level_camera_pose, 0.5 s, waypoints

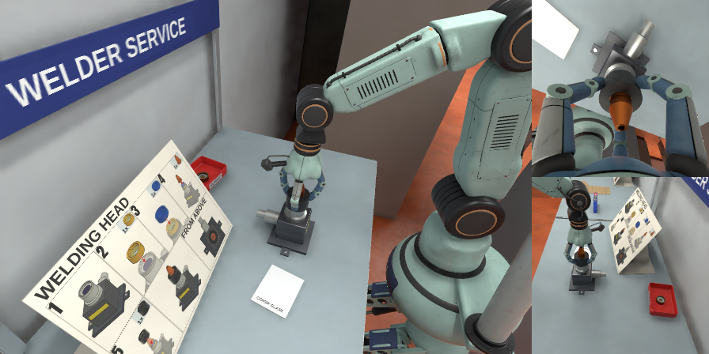R 112 525 561, -1 100 1, 29 0 96, 51, tips 0 -33 146, 29 16 146, -29 17 146. Base. Camera 667, 4 64 77, 100 -6 0
R528631390499600501529500596051t500500500i500500500m500500500 B500500500

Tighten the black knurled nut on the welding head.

R528631390500600501583500555036t500522491i471486486m528483486
